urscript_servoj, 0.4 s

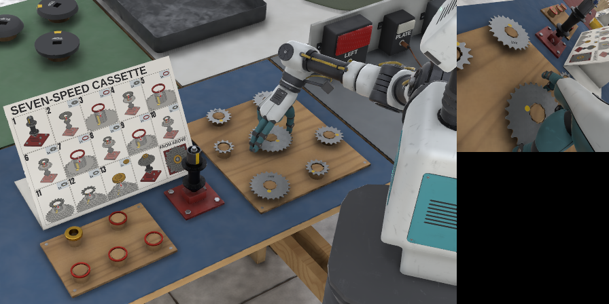R joints 14 53 58 86 -81 -88, 363 -551 19, -2 -3 -100, 53 85 -4, 96, tips 16 0 124, 26 138 103, 4 127 120, -10 41 66, -21 39 60. Torso joints 430. Base. Camera 120 1005 1296, 18 -74 -65, -97 -26 3
servoj([0.2459, 0.9218, 1.0116, 1.5017, -1.4151, -1.5359])
rq_move(0)
set_thumb([0.016, 0.000, 0.124])
set_index([0.026, 0.138, 0.103])
set_middle([0.004, 0.127, 0.120])
set_ring([-0.010, 0.041, 0.066])
set_little([-0.021, 0.039, 0.060])
set_torso([0.430])
set_base([0.000, 0.000, 0.0000])

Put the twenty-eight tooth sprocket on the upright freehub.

servoj([0.2250, 0.9414, 1.0487, 1.5220, -1.4121, -1.5108])
set_thumb([0.015, 0.002, 0.125])
set_middle([0.004, 0.119, 0.124])
set_ring([-0.010, 0.041, 0.067])
set_base([0.000, 0.000, 0.0002])
